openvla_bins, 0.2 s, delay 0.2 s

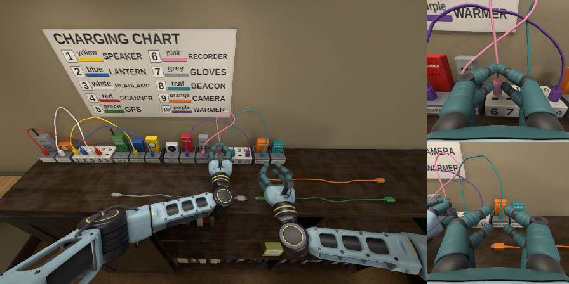R 196 91 579, 0 -67 74, 100 0 0, 18, tips 19 -17 131, 19 17 131, -19 18 131, -19 -17 131. L 25 25 681, 0 -71 70, 100 -1 -1, 0, tips 18 3 131, 19 -6 132, -19 -13 131, -19 13 131. Base. Head 0 43. Camera 572, 0 -73 -68

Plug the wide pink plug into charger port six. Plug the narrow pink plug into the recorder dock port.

128 128 128 128 128 128 42 128 128 128 128 128 128 128 128 128 128 128 128 128 128 128 128 128 128 0 128 128 128 128 128 128 128 128 128 128 128 128 128 128 128 128 128
